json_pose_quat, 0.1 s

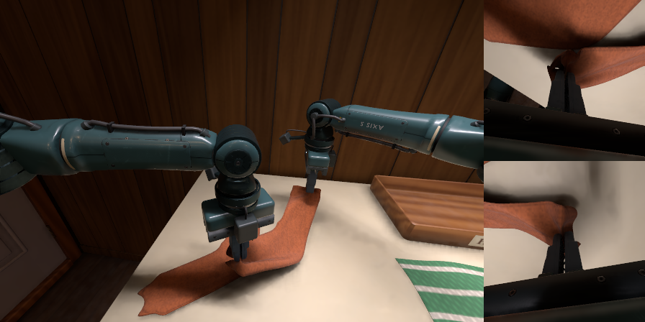R 558 -227 887, -1 0 -100, 95 -30 -1, 4. L 363 -17 888, -1 -1 -100, 28 -96 1, 2. Base. Camera 120 -5 1210, 88 -6 -47, -7 -100 0
{"right": {"position": [0.558, -0.227, 0.887], "rotation": [0.002, -0.807, -0.590, 0.007], "gripper": 0.004}, "left": {"position": [0.363, -0.017, 0.888], "rotation": [0.004, 0.990, 0.144, -0.005], "gripper": 0.002}, "base": [0.000, 0.000, 0.000]}

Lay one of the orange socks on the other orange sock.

{"right": {"position": [0.560, -0.167, 0.884], "rotation": [0.004, -0.794, -0.608, 0.002], "gripper": 0.000}, "left": {"position": [0.355, 0.039, 0.883], "rotation": [-0.001, 0.986, 0.166, -0.003], "gripper": 0.000}}
